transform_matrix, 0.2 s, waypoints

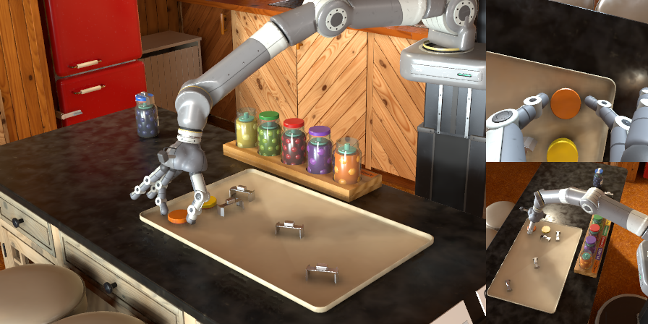R 778 -402 31, 34 -1 -94, -4 -100 0, 67, tips 0 -46 176, 30 125 157, 0 44 178, -30 125 157. Base. Camera 1980 683 816, -75 -55 -38, -57 82 -5
matrix: 0.939 -0.045 0.341 0.778 -0.042 -0.999 -0.015 -0.402 0.341 -0.001 -0.940 0.031; gripper: 0.067; thumb: 0.000 -0.046 0.176; index: 0.030 0.125 0.157; middle: 0.000 0.044 0.178; ring: -0.030 0.125 0.157
base: 0.000 0.000 0.000

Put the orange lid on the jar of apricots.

matrix: 0.939 -0.045 0.342 0.778 -0.042 -0.999 -0.016 -0.402 0.343 0.001 -0.939 0.027; gripper: 0.058; thumb: 0.000 -0.041 0.176; middle: 0.000 0.039 0.178; ring: -0.030 0.124 0.157
